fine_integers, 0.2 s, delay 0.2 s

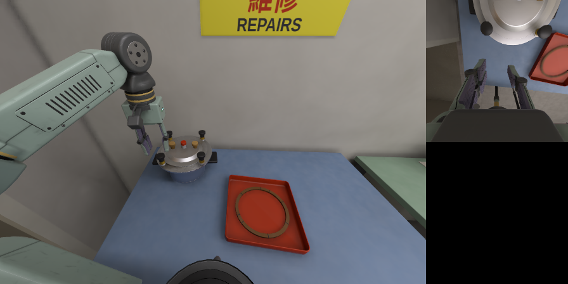R 589 154 282, 1 1 -100, 4 -100 -1, 43. Base. Camera 242 -4 561, 79 -4 -61, -5 -100 0
58947,15374,28211,-31357,-562,-163,4308,0,0,0

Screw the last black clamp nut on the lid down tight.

57146,14611,28956,-31395,-554,-16,4307,-12,0,0
